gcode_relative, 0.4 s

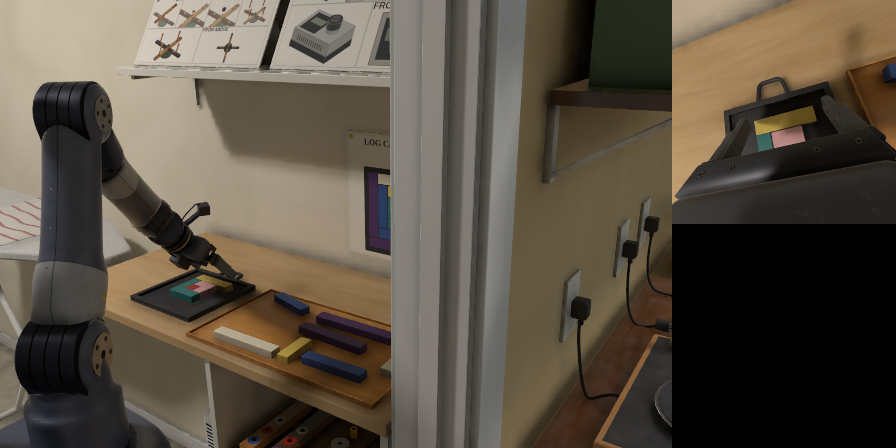R 531 194 54, 66 0 -75, -1 -100 0, 104. Base. Camera -360 -835 591, 76 57 -31, 60 -80 -3

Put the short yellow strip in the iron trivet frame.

G91 G1 X-30.8 Y-82.6 Z17.8 A0.0 B-2.9 C0.7 S63.9
